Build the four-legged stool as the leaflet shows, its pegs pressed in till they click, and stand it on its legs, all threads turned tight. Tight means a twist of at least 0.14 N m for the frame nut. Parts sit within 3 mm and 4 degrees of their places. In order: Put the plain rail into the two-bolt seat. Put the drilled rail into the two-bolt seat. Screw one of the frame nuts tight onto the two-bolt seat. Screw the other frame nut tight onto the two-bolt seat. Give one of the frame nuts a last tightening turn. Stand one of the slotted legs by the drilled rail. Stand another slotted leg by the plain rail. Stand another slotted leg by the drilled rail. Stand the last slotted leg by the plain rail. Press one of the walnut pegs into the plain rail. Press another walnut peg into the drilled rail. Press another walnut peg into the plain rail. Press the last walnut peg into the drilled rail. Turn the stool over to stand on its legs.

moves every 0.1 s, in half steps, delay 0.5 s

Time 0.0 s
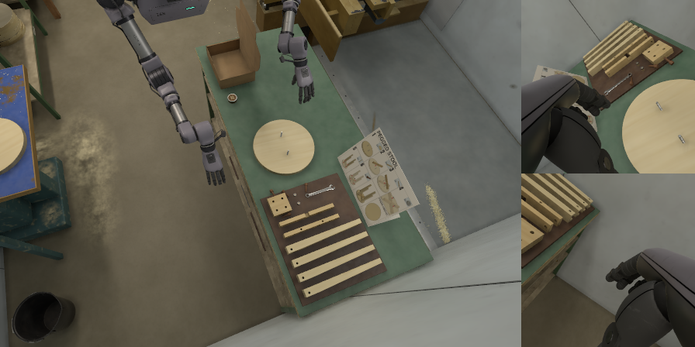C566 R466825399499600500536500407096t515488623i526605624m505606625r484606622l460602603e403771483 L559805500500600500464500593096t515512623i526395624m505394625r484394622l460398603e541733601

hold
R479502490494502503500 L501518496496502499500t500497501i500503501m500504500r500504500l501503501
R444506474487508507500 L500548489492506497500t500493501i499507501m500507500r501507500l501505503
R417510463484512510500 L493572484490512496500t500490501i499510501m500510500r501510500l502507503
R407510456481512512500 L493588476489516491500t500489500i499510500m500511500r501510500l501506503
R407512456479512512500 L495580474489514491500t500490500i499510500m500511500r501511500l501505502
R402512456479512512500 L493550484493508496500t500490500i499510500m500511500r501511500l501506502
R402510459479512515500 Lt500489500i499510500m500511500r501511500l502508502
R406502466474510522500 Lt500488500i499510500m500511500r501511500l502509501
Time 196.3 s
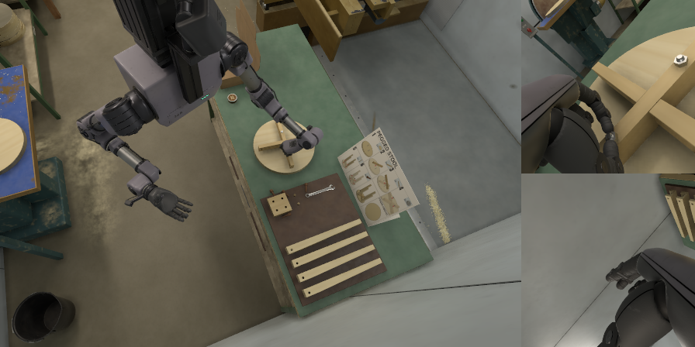C566 R434759334549417472568556453096t515488623i526605624m505606625r484606622l460602603e343772422 L554871451500600499600500497002t518466609i522442610m505455563r488457556l472459550e514792481

Lt500488495i499511493
Lt501500500i500501500
Lt500501500i500499500
L500502506
Lt500501500i500499500
Lt500501500i500498500
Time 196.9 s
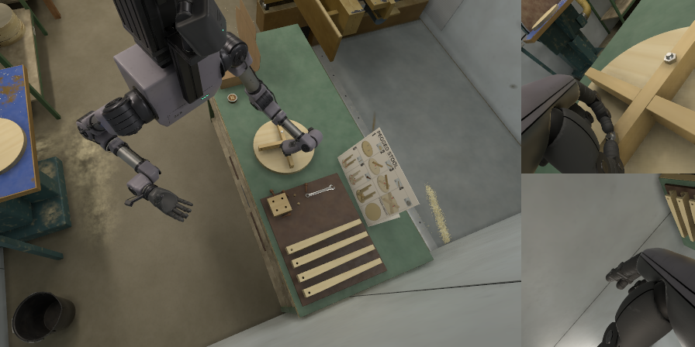C566 R434759334549417473568556453096t515488623i526605624m505606625r484606622l460602603e343772422 L554871451500600499599500487002t518466609i522442610m505455563r488457556l472459550e513792478

Lt500504500i500496501
Li501495501
Lt501504500
Lt501500500i500496501
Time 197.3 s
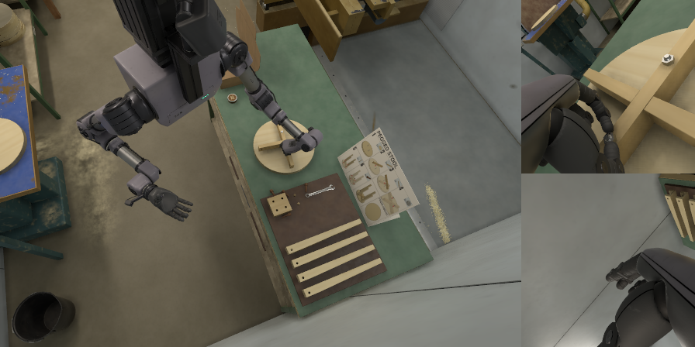C566 R434759334549417472568556453096t515488623i526605624m505606625r484606622l460602603e343772422 L554871452500600500599500487005t518468609i522441610m505455563r488457556l472459550e513792478

L500500500500480500500t500498500
L503498500500442500500
L504498501500416500500
L504500501500410500500t499499500i500500499m500501505r500502504l500502504
L503502500499428501500t498500500i500501499m500502507r500501505l500501504
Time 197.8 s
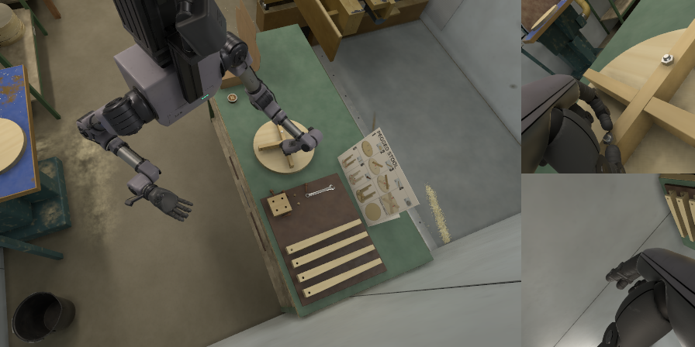C566 R434759334549417472568556453096t515488623i526605624m505606625r484606622l460602603e343772422 L554871452500600500599500487010t518472609i522438610m505455563r488457556l472459550e513792478

L501502499497464500500m500501509r500501505l500501504
L501500499497490500500i500501500m500500506r500501505l500501505
Lt499500500i500501500m500499504r500501505
Lr500501504l500501504
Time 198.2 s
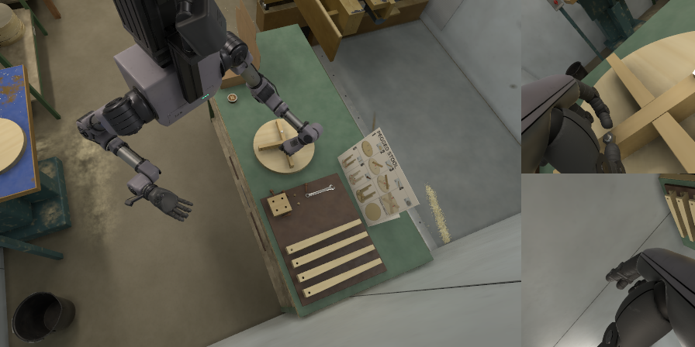C566 R434759335549417473568556453096t515488623i526605624m505606625r484606622l460602603e343772422 L555871452501600501597499524009t518470609i522436611m505455563r488457556l472459550e515790487

Lt500497500i500503500m500500502l500501502
Lt500496500i500505500m500500501
Lt500496500i500505500
Lt500500499i500501499
